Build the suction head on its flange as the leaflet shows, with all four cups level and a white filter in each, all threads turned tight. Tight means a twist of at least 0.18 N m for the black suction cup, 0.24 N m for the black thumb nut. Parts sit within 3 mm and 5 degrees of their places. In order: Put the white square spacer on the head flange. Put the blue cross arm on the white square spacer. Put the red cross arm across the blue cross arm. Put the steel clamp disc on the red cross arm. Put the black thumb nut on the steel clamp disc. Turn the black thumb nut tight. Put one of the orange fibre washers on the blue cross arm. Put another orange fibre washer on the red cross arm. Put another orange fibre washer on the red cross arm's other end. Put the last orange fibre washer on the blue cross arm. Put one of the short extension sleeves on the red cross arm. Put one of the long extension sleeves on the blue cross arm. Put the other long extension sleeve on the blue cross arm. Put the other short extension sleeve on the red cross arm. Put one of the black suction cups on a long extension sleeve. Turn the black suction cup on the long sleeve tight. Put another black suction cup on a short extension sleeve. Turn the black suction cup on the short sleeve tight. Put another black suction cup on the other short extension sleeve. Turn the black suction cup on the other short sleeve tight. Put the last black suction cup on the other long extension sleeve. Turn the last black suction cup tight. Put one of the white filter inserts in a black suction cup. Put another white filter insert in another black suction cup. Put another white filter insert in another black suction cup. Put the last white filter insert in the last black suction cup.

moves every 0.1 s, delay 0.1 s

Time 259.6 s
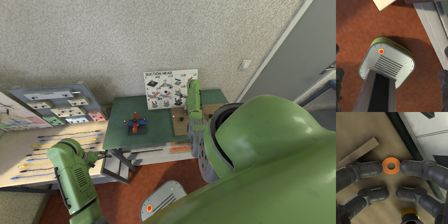C552 R545683401500600500542500591018t518482630i518517630m482511630r482489630e539628324 L405669287500600500544500590126t518574647i518426647m482426647r482574647e447625224 E465552

Rm500495500r500505500
Rm500495500r500505500
Rt500503500i500498500m500498499r500502499
Rt500505499i500496499m500497498r500503498
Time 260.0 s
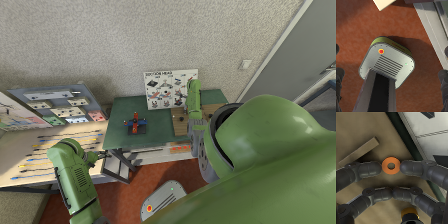C552 R545682401500600500542500591019t518482630i518517630m482507631r482494631e539628324 L405669287500600500544500590126t518574647i518426647m482426647r482574647e447625224 E465552

Ri500496499
Rt500504499i500496499m500497498r500503498
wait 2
R500496499i500495498
R500492499
